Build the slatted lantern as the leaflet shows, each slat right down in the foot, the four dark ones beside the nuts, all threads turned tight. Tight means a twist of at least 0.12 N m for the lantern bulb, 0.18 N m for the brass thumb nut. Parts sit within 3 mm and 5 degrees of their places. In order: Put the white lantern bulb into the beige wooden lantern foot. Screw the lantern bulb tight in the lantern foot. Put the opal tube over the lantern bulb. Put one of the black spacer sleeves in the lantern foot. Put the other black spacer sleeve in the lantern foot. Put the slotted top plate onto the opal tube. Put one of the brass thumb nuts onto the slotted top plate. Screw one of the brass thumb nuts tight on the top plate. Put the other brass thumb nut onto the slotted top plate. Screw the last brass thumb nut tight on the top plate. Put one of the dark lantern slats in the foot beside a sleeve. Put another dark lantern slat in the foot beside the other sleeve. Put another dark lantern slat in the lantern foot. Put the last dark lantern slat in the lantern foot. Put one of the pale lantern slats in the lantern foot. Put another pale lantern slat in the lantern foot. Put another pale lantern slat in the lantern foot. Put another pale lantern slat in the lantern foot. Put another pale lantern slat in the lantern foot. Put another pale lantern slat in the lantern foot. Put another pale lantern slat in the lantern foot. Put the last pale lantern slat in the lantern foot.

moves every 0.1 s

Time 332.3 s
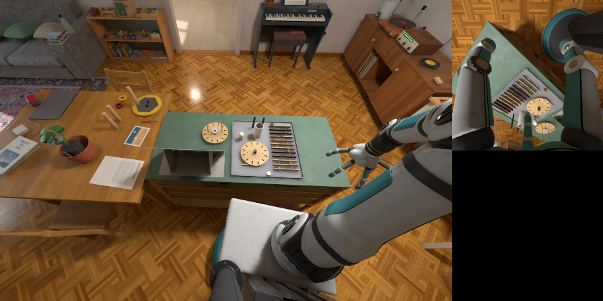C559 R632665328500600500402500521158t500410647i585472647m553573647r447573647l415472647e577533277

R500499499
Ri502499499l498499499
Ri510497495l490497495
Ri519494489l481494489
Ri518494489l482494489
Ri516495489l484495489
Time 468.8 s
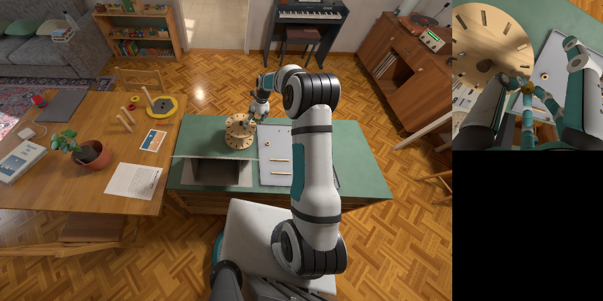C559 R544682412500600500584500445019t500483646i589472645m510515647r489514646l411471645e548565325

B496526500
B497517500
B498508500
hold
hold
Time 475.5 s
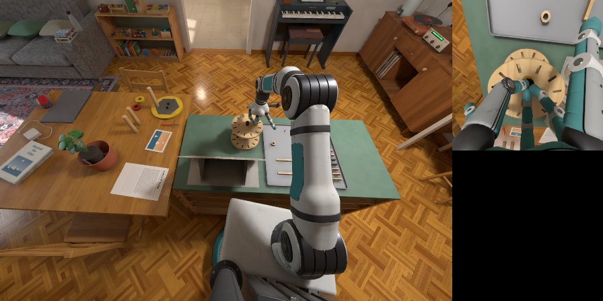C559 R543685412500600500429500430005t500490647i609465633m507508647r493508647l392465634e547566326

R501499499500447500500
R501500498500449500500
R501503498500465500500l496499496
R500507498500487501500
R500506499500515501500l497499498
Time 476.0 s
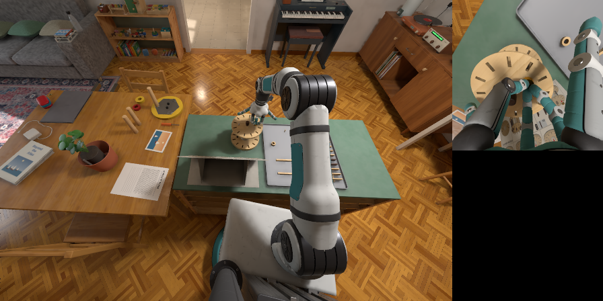C559 R543686412500600500479500402004t500491647i609465633m507508647r493508647l392465634e547567327

R501504499500539500500r501500500
R501504499500550499500l496499496
R501504499500553500500t500499500l496499496
R501504498500554500500m498501500l497499497
R501504498500553500500m497501500
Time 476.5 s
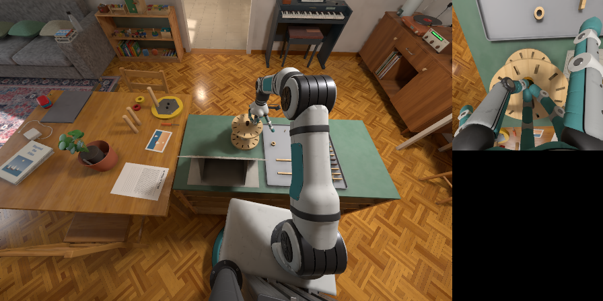C559 R543686412500600500410500457004t500490646i609465633m507507647r494508647l388464629e547567327

R501504498500553500500r501500500
R501504498500553500500
R501504498500553499500m497502500
R501504498499553499500m496502500
R501504498499554500500
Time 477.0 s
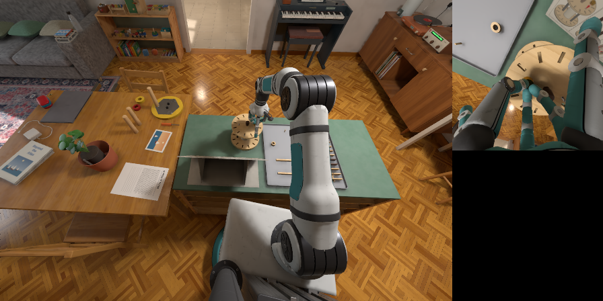C559 R543686413500600500414500551004t500490646i609465633m507507646r494507646l387463629e547567327

R502504498500554500500
R501504498500553500500m496503500r502501500
R501504498500553500500
R501504498500553500500m496503500
R501504498500553500500m498502500
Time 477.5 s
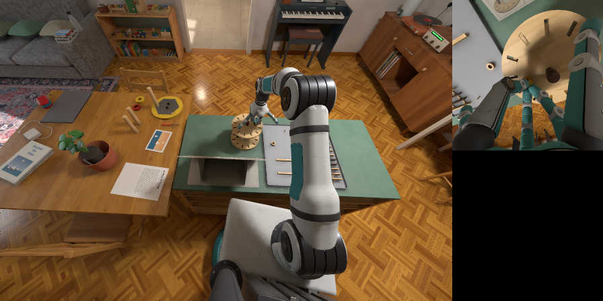C559 R543686413500600500494500600004t500490646i609465633m507507646r494508646l387463629e547567327

R501504498499553500500m499501500
R501504498499553500500r502502500
R500504498500553500500
R500504498500554500500
R500504498500554500500r501501501
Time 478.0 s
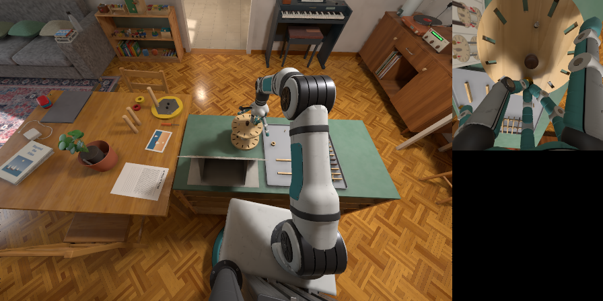C559 R543686413500600500580500561004t500491646i609465633m507507646r494508646l387463629e547568328

R501504498500553500500m498502501
R500504498500553500500r500500501
R500504498500553500500m499501500
R500504498500553500500t500499501
R500504498500553500500
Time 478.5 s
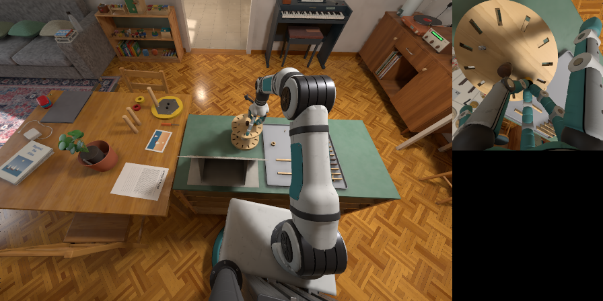C559 R543686413501600499595499468004t500490646i609465633m507507646r494508647l387463629e547568328

R500504498500553500500
R500504498501553500500t500498501
R500504498501554500500
R500504498500549500500
R500499499500514501500r499500500
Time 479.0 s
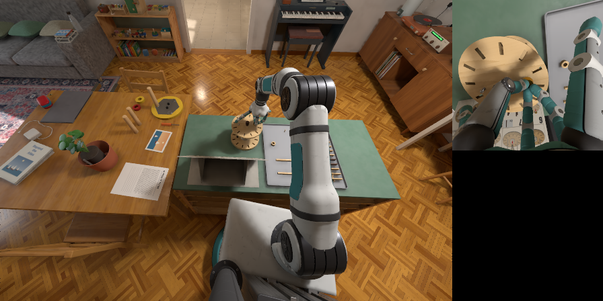C559 R543686412500600499536499407004t500490646i609465633m508507647r495508647l387463629e547568328

R500494499500474501500m498501500
R500492499501453500500
R501494498501448500500t500501500
R501497498500448500500
R501499499500448500500
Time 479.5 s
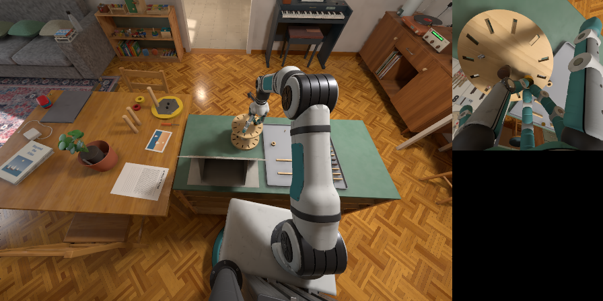C559 R543684412500600500595500468006t500490647i609465633m507508647r493508647l387463629e547566326

R501499499500448501500
R501499499500448501500
R501499499500448500500
R501500499500448500500
R500500498500448500500
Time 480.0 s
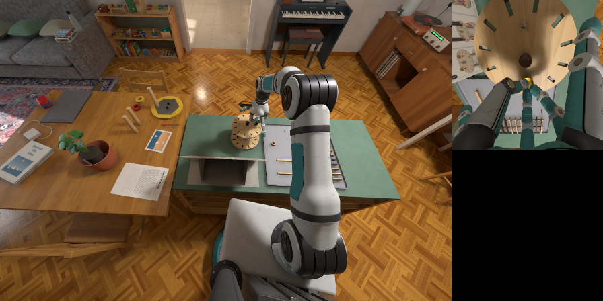C559 R543685412500600500580500561005t500490647i609465633m507508647r493508647l387463629e547566326

R501499498500449500500
R501499499500448500500
R501499499500448500500
R501499499500448501500
R501499499500448501500
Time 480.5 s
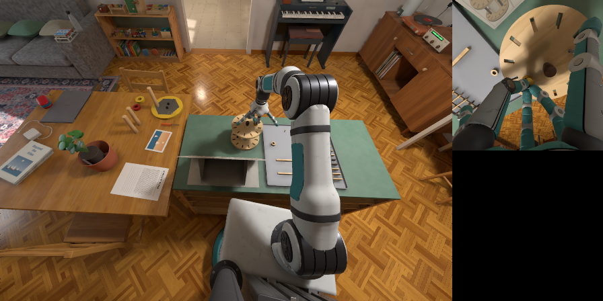C559 R543685412500600500494500600005t500490647i609465633m507508647r493508647l387463629e547566326

R501499499500448500500
R500499499500448500500
R500499498500448500500
R501500498500449500500
R501499499500449500500
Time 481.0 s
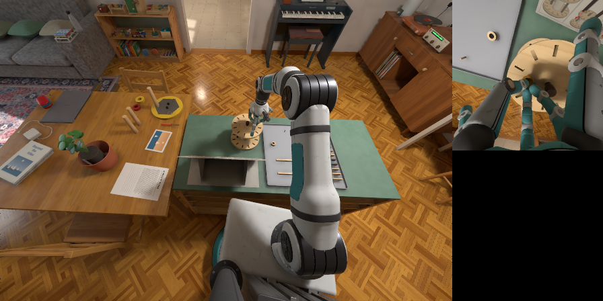C559 R543685412500600499414500552005t500490647i609465633m507508647r493508647l387463629e547566326

R501499499500448500500
R500499499500448501500
R500499499500448501500
R501499499501448500500
R501499498501448500500
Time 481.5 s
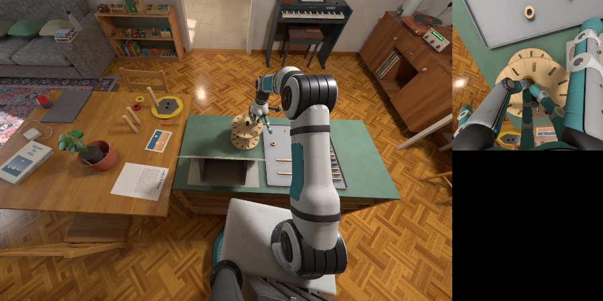C559 R543685412500600500409500458005t500490647i609465633m507508647r493508647l387463629e547566326

R501499498500448500500
R501501499500448500500
R501505499500448500500
R501508498500452501500
R501505498500470501500
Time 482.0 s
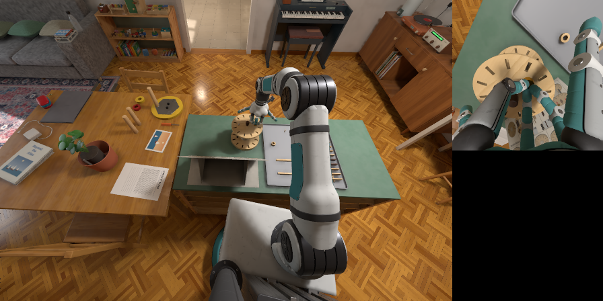C559 R543686412500600500478500402005t500491647i609465633m507508647r493508647l387463629e547567327

R501505498500489500500t500499500r501500500
Rr502500500
hold
R501504498500505500500t500499500r503500500
R501504498500523500500m498500500
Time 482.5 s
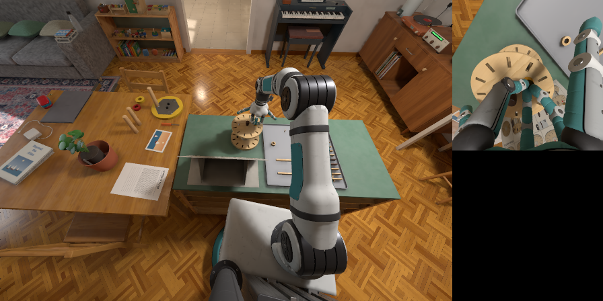C559 R543686412500600500477500403004t500490646i609465633m508507646r494507646l387463629e547567328

R501504498500542500500r503501500
R501504499500551500500m497501500
R501504499500553500500
R501504499500553500500m496502500
R501504499500553500500r502502500
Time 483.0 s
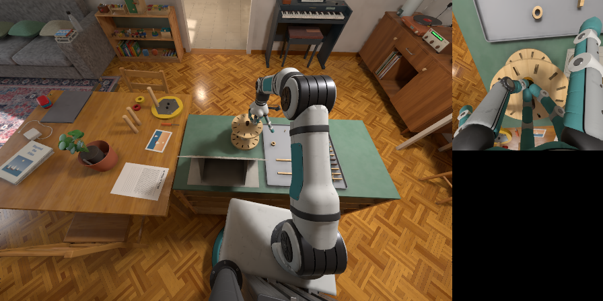C559 R543686413499600500408499460004t500490646i609465633m508507646r494507646l387463629e547567328

R501504499500554499500m495503500
R501504498500554499500t500499501
R501504498500553500500m494503500r501502500
R501504499500553500500r501501501
R501504499500553500500r500501500
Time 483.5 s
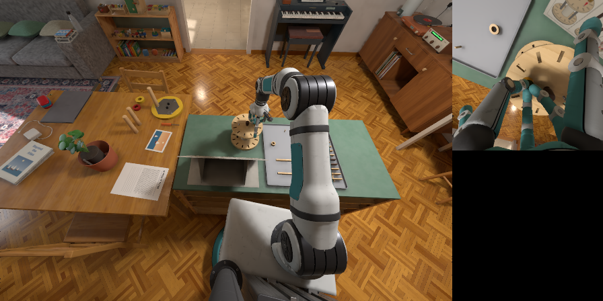C559 R543686413500600500416500554004t500490646i609465633m507507646r494507646l387463629e547567328

R501505499500553500500m494504500
R501505499500554500500
R501505499500554500500m494504500
R501504499500553500500
R501504499500553500500t500498501
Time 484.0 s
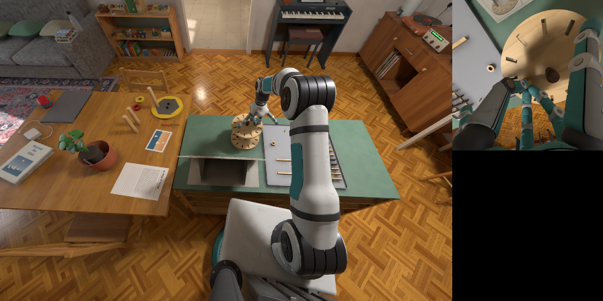C559 R543686413500600500498500600004t500491646i609465633m506508646r493508646l387463629e547568328

R501504498500553500500m499501500
R501504498500553500500m500501500
R501504498500554500500
R501504498500554500500
R501504498500553500500
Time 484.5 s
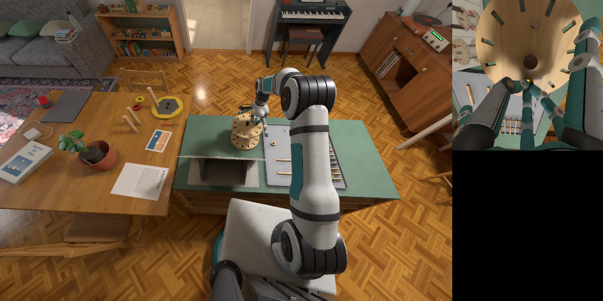C559 R543687412500600500582500558004t500491646i609465633m506508646r493508646l387463629e547567328

R501504498500553500500t500497502
R501504498500553500500
R501504498500553500500
R501504498500554500500
R501504498500554500500
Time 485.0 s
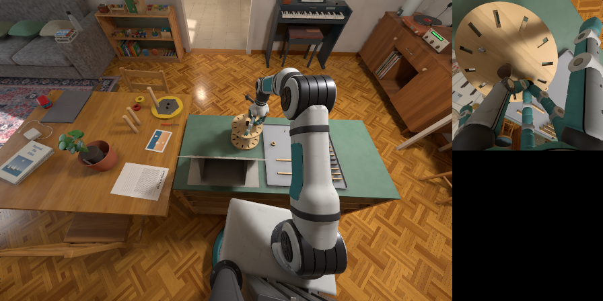C559 R543687412500600500593500464004t500491646i609465633m506508646r493508646l387463629e547567328

R501504498500553500500t500496502
R501504498499553500500
R501505498499553500500
R501503498500544499500
R501499498500506499500t500495502
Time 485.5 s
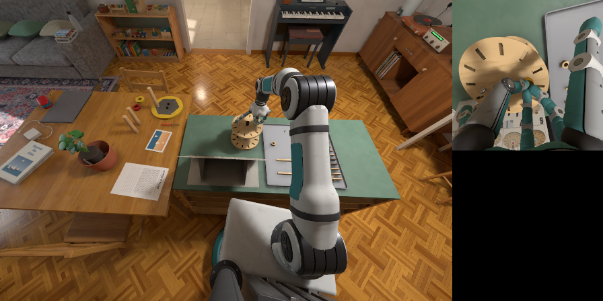C559 R543687412500600500537500407004t500491646i609465633m507508646r493508646l387463629e547567327

R500493499500468500500
R500492499500452501500t500496502m499500500
R501495498500449500500t500501500
R501499498500448500500t500503499
R501499499500448501500
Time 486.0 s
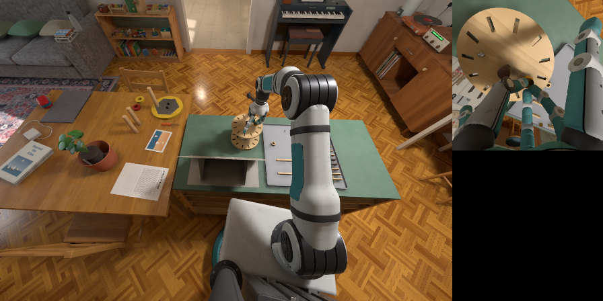C559 R543685412500600500596500471006t500489647i609465633m507508647r493508647l387463629e547566326

R501499499500448501500t500502499
R501499499500448500500
R501499499500448500500
R501499499500448500500
R501500499500448500500
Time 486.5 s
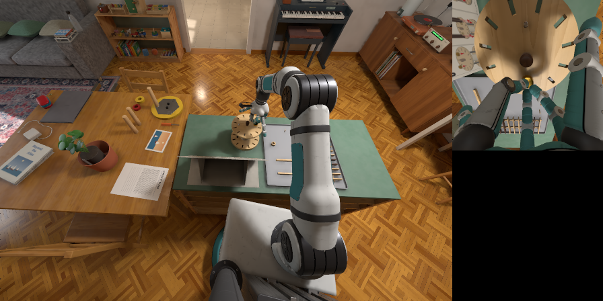C559 R543685412500600500577500563006t500490647i609465633m507508647r493508647l387463629e547566326

R500500498500448501500
R500499498500448501500
R501499499500448500500
R501499499500448500500
R501499499500448500500
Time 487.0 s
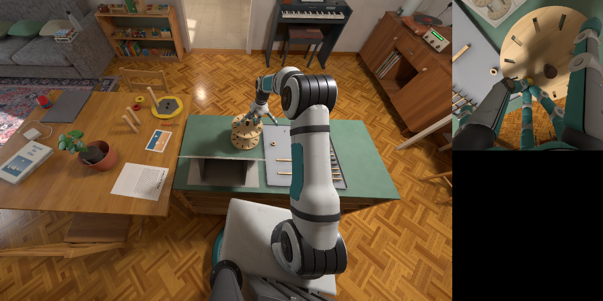C559 R543685412500600499490501600006t500490647i609465633m507508647r493508647l387463629e547567327

R501499499500448500500
R501499498500449500500
R500499498500449501500
R501499499500448501500
R501499499500448500500
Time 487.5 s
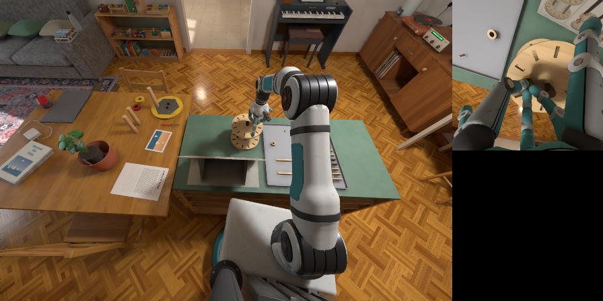C559 R543685412500600499412500548006t500490647i609465633m507508647r493508647l387463629e547567327

R501499499501448500500
R500499499501448500500
R501499499500448500500
R501500498500448500500
R501500498500448500500
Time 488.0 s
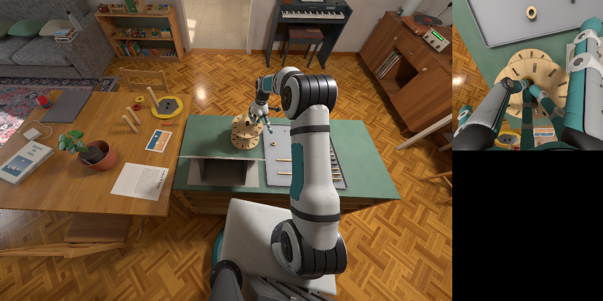C559 R543685412500600500411500454006t500490647i609465633m507508647r493508647l387463629e547567326

R501499499500448500500
R500501499500448501500
R501506498500448501500
R501508498500461500500
R501505498500500500500
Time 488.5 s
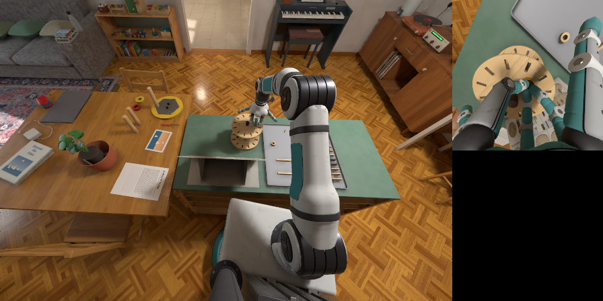C559 R543687412500600500472500404005t500490646i609465633m506508646r493508646l387463629e547567328

R501505498500536500500r502500500
R501505498500551500500
R501505498500553500500
R501505498500553500500
R501505498499554500500
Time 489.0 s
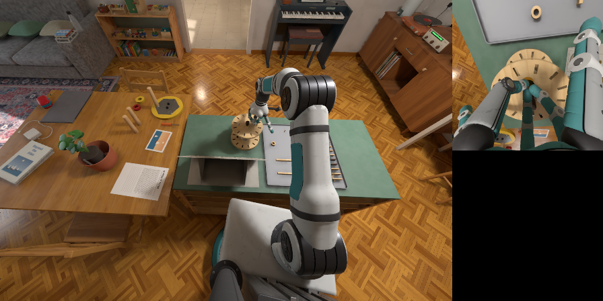C559 R543687413500600500407500464004t500491646i609465633m507508646r494508646l387463629e547567328

R501505498499554500500m498500500
R501505498500553500500t500499500
R501505498500553500500
R501505498500553500500m497501500
R501505498499553500500t500499501
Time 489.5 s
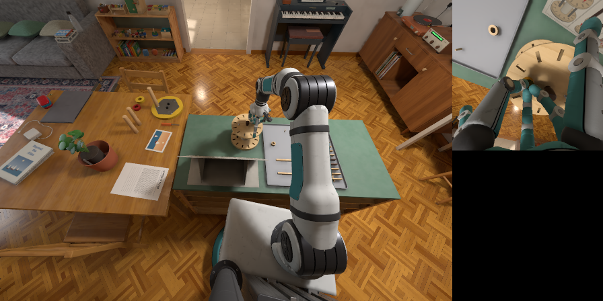C559 R543687413500600500418500557004t500490646i609465633m507507646r494508646l387463629e547567328

R501505498499554500500m497501501
R501505498500554500500
R501505498500553499500m496502501
R501506498499553500500
R501506498500553500500
